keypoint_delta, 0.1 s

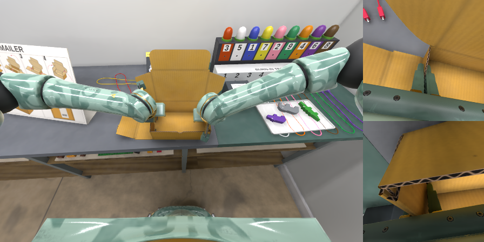R 109 447 334, 10 87 49, -100 9 3, 16. L -117 425 353, -1 82 58, 100 0 1, 2. Base. Head 0 54. Camera 471, 0 81 58, 100 0 0

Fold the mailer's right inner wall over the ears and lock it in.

R499515500499499500508499501 L499502502496501497505501497
